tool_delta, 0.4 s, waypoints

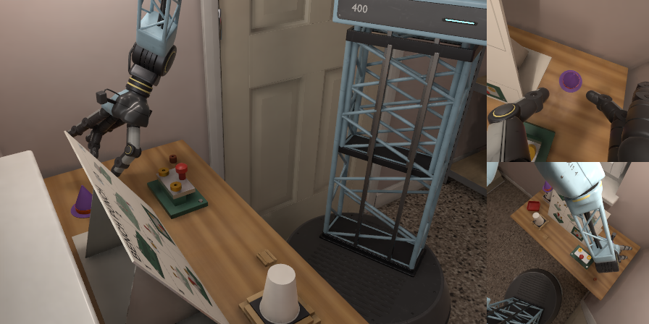R -335 552 893, -44 80 -41, -74 -7 67, 69, tips 0 -47 176, 30 122 159, 0 45 178, -30 124 157. Base. Camera 1392, 0 53 85, 100 1 0

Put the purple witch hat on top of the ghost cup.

R514516538499497509501t500500500i500503497m500500500r500500500 B500500500
